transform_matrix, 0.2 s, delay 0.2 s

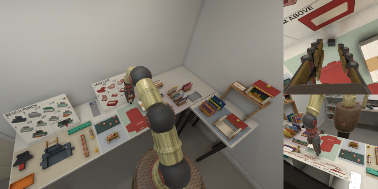R 723 -124 63, 1 0 -100, -41 -91 0, 32. Camera 48 150 1007, 55 -33 -76, -52 -86 0
matrix: 0.910 -0.415 0.007 0.723 -0.415 -0.910 0.000 -0.124 0.006 -0.003 -1.000 0.063; gripper: 0.032

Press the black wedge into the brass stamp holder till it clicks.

matrix: 0.906 -0.423 0.005 0.721 -0.423 -0.906 0.000 -0.125 0.005 -0.002 -1.000 0.038
